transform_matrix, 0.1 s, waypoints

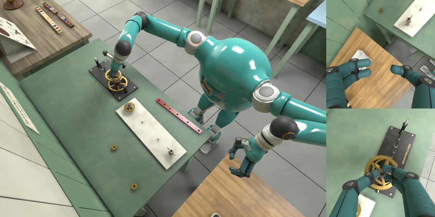R 530 -409 156, 24 -40 -88, -85 -52 1, 7, tips 0 -11 145, 12 12 146, -12 13 147. L 433 339 232, 53 -8 -84, -67 -66 -35, 38, tips 0 28 130, 12 -27 130, -12 -27 130. Base. Camera 744 322 956, -31 -40 -86, -79 62 0
right matrix: 0.461 -0.854 0.240 0.530 -0.753 -0.520 -0.405 -0.409 0.470 0.006 -0.882 0.156; gripper: 0.007; thumb: 0.000 -0.011 0.145; index: 0.012 0.012 0.146; middle: -0.012 0.013 0.147
left matrix: 0.524 -0.667 0.529 0.433 -0.750 -0.656 -0.084 0.339 0.403 -0.353 -0.844 0.232; gripper: 0.038; thumb: 0.000 0.028 0.130; index: 0.012 -0.027 0.130; middle: -0.012 -0.027 0.130
base: 0.000 0.000 0.000

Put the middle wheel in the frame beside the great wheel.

right matrix: 0.327 -0.926 0.188 0.525 -0.798 -0.377 -0.470 -0.475 0.506 0.003 -0.863 0.151; gripper: 0.000; thumb: 0.000 -0.001 0.141; index: 0.012 0.003 0.143; middle: -0.012 0.004 0.143
left matrix: 0.518 -0.670 0.532 0.433 -0.757 -0.649 -0.081 0.339 0.399 -0.361 -0.843 0.232; thumb: 0.000 0.028 0.129; index: 0.012 -0.026 0.130; middle: -0.012 -0.026 0.130
